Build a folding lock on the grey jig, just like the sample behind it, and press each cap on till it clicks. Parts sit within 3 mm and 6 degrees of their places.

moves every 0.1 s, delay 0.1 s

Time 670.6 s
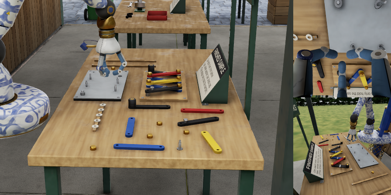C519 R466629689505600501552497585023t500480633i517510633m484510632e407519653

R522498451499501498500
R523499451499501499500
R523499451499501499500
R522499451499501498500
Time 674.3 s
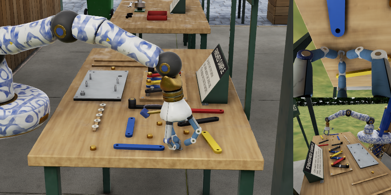C519 R524649579516599498558492581023t500480633i517510633m484510632e440566607

Rt500503500i498498500m502499500
Rt500505500i496497500m504497500
Rt500505500
Rt500505500i495498500m504497500
Rt500504500i495498500m504498500
Rt500504500i495498500m504498500
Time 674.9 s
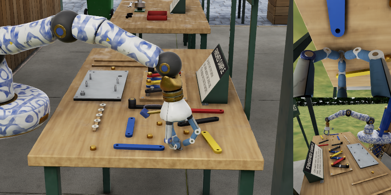C519 R524649579516599498558492581012t500486633i512507633m488507633e440566607

Rt500504500i495497500m505498500
Rt500504500i495497500m505498500
Rt500501499i498499498m502499498
Rt500504497i494496495m506497495
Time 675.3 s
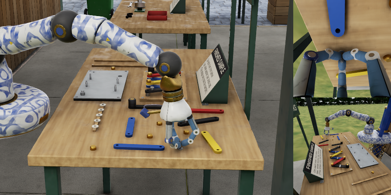C519 R524648579517599498558492581005t500490633i508505634m491505634e440566607

Rt500506494i491494491m509494491
Rt500507494i490494491m510494491
Rt500507495m509494493
Rm509495494
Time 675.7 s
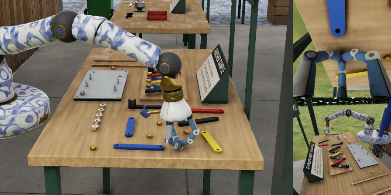C519 R524649579516599498558492581003t500490632i508505632m492505631e440566607

hold
hold
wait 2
R499492501
R499484504
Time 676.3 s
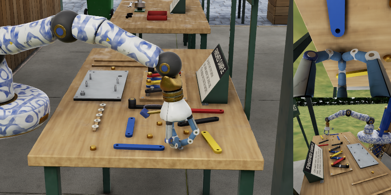C519 R524648579516599498558492581003t500490632i508505632m492505631e440565607

R496481515
R493484527500500501500
R489486538
R488488546500500501500
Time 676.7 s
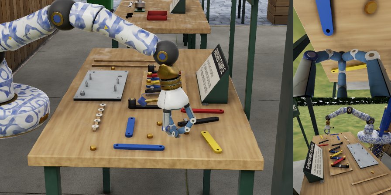C519 R521641590516599498558492581003t500490632i508505632m492505631e437554613

R486490549500500502500
R486492551
R486494551501500502500
R486494551501500502500
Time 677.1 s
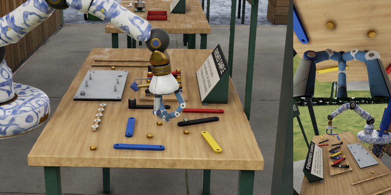C519 R515638609515599498558493581003t500490632i508505632m492505631e433544621

R487495551501500502500
R487495551
R487495551500500502500
R486496551
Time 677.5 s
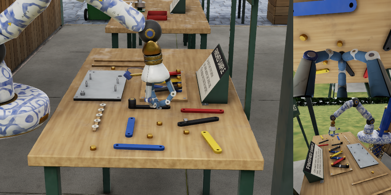C519 R507635634512599498558494581003t500490632i508505632m492505631e428535634

R486497551501500502500
R486497551501500502500m508494494
R486498551501500502500
R486498551501500502500
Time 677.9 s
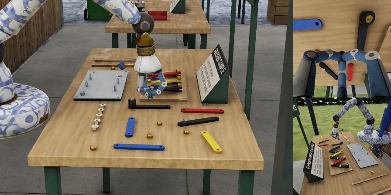C519 R500634656510599499558495581003t500490632i508505632m492504631e425531643

R486498551
R487498551500500502500
R487499551
R487500551501500502500
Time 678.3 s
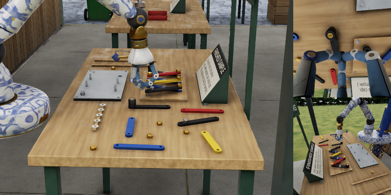C519 R494634678508600499559496581003t500490632i508505632m492504631e423531653

R486499551
R486499551501499501500
R486500551501499502500
R487501551
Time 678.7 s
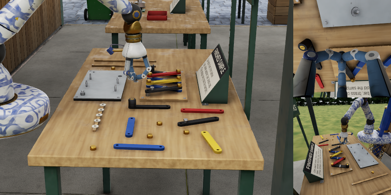C519 R486634700505600500558497581003t500490632i508505632m492504631e423532663

R487501551500500501500
R486502551500500501500
R487502551501500501500
R487502550501500501500
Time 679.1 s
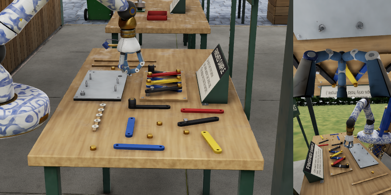C519 R480634722503600500558498581003t500490632i508505632m492504631e422537674

R486503550501500501500
R487504549501500501500
R489505544
R490505538
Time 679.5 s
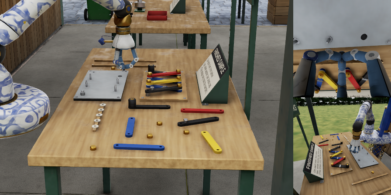C519 R474636743501600500559499581003t500490632i508505632m492504631e422545685

R491505531
R493506524501500501500
R496507516
R498507510
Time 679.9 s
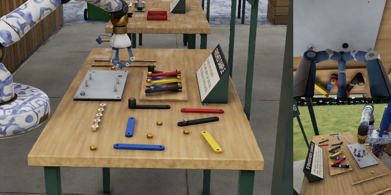C519 R470639753500600501559499581003t500490632i508505632m492504631e422552692

hold
Ri491494492m507495495
hold
R500500500
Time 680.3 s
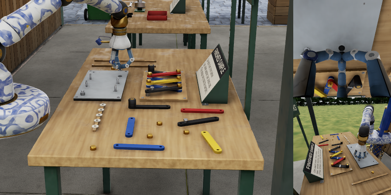C519 R470640754500600501559499581003t500490632i508505632m492504631e422553693

hold
R499503500
R499507500
R499509500
R499508500
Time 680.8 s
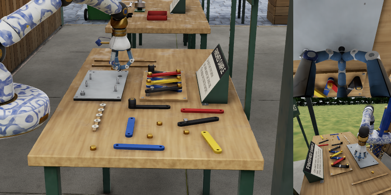C519 R469641755500600501559499581003t500490632i508505632m492504631e422554693

R500507499
R500507499
R500505500
R500504500
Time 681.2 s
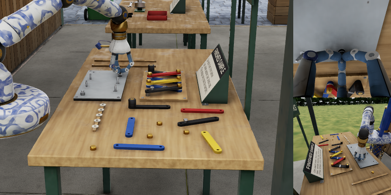C519 R469645755500600501559499581003t500490632i508505632m492504631e422555693

R500505500
R500505500
R500503500
hold
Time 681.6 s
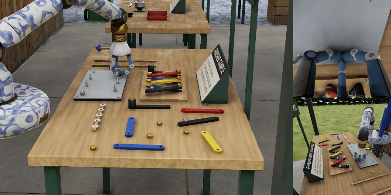C519 R469647755500600501559499581003t500490632i508505632m492504631e423556694

hold
Rt500504498i495497497m504497498
Rt500500501i499500500m501500500
Rt500499500i501500500m499500500
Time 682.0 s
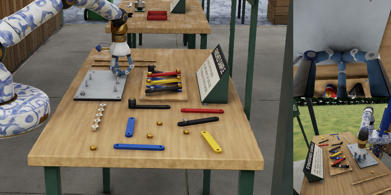C519 R469647755501600501559499581003t500490632i508505632m491504632e423556694

Rt500498500i501501500m499501500
Rt500498499i502501499m498501499
Rt500497500i502502500m497501500
Rt500492500i508504500m493504500
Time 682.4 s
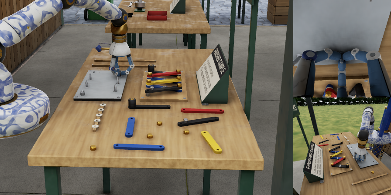C519 R469647755500600501559499581007t500488632i509505632m490505632e423556694

Rt500494501i507504501m494504501
hold
hold
hold
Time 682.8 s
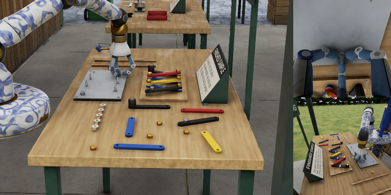C519 R469647755500600501559499581021t500481632i516509632m484509632e423556694

hold
R500491500t500498500i502501500m498501501
R500482498t500492500i507504500m493504501
R500477489499502500500t500487501i510506500m490506500
R502478477499504500500t500490501
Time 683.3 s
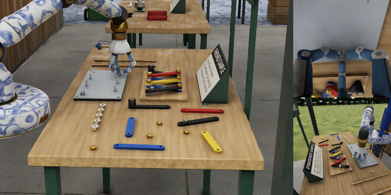C519 R469642754501600501559499581030t500477633i520512633m480511633e422552692

R503483463500506500500t500494500
R504488453500508500500e493469475
R504492448500510500500
R505494447500511500500
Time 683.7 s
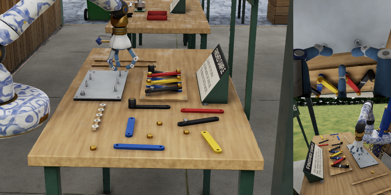C519 R472636737501600501567498574046t500468633i527516633m474515632e419539681

R505495446499511500500
R505496447499511501500
R505497447499511501500
R505497447499512501500
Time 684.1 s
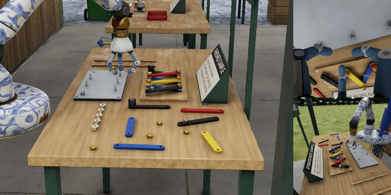C519 R475634714501600501578499562047t500468633i527516633m473515632e418531670

R504497447500512500500
R504498447500512500500
R505499446499512500500
R505500447499513500500
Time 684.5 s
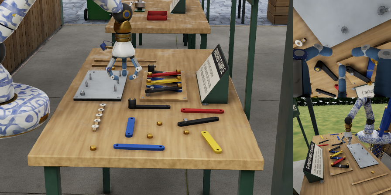C519 R478633691501600501588498547047t500468633i527516633m473515632e416526660

R505500447500513500500
R504500447500512500500
R504501447499512501500
R505502447499512501500
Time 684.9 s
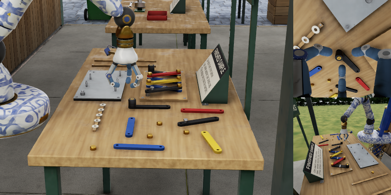C519 R480634668502600501595498530047t500468633i527516633m473515632e416524651

R505502447500512500500
R504502447500511499500
R504503448499510500500
R505505450499510500500
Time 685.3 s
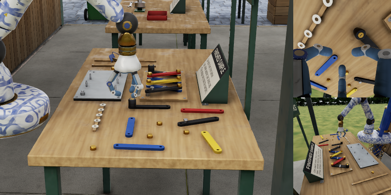C519 R483634648501600500599498515047t500468633i527516633m473515632e417524645

R505506454500509500500
R503506459500507500500
R502507467499506500500
R502507474499504499500
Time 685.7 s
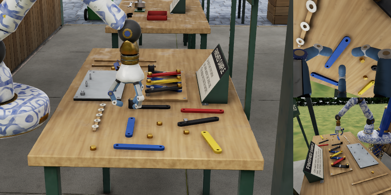C519 R486637626501600500600499501047t500468633i527516633m473515632e421528637

R502507482500503499500
R501508489500502500500
hold
R500501499
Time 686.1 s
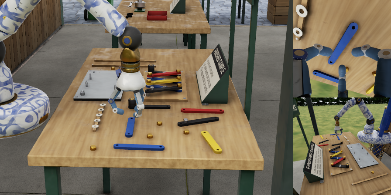C519 R487641619501600500600499497047t500468633i527516633m473515632e423529634

hold
hold
R501507500
R501513500500501500500
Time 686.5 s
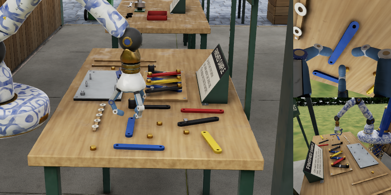C519 R487641619501600500600499497047t500468633i527516633m473515632e424530634

R501516500
R500516500
R500517500
R500516500
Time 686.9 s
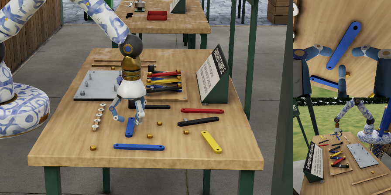C519 R487648619501600500600499496047t500468633i527516633m473515632e427533633

R500512500
R500508500
hold
R500504500
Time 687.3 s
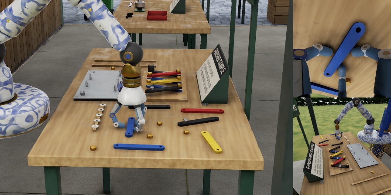C519 R487652619501600500600499496046t500468632i527516632m473516632e429535633

Rm499500501
Ri501500501
Rt500502501i499499501m502499501
Rt500504501i497498501m504498501
hold
Rt500503501i496498501m504498501
Rt500505500i496498500m504498500
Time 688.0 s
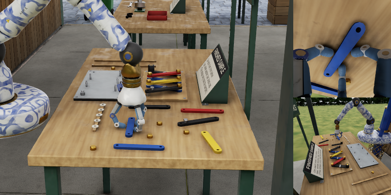C519 R488652619501600500600499496041t500471632i525514632m476514632e429535633

Rm504498500
Ri496498500m504498500
Rt500498501i497498501m504498501
Ri497498501m503498501
